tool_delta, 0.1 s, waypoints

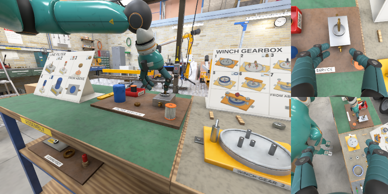R 261 -261 9, -50 78 37, 59 -1 81, 126, tips 0 -75 146, 12 74 147, -12 74 147. L 49 92 437, 29 85 44, 83 1 -56, 49, tips 0 34 146, 12 -33 146, -12 -33 146. Base. Head 46 17. Camera 205, 0 30 95, 100 0 0

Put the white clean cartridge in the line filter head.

R500500500500500500500 L467560491492501511501t500500500i500500500m500500500 B500500500 E499500
